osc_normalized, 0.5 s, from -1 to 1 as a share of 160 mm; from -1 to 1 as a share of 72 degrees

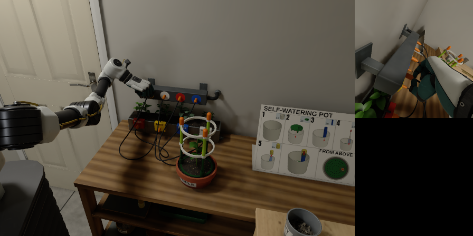R 560 -518 226, 5 -25 -97, -40 -89 21, 0, tips 16 38 106, 19 53 109, 6 45 62, -10 43 56, -22 42 51. Base. Camera -555 -494 823, 83 -13 -54, -15 -99 0

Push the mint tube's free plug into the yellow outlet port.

[-0.066, 0.003, -0.019, 0.001, 0.002, 0.000, 1.00, 0.000, 0.000, 0.000, 0.000, 0.000, 0.000, 0.000, 0.000, 0.000, 0.000, 0.000, 0.000, 0.000, 0.000, 0.000, 0.005, -0.002, 0.001]
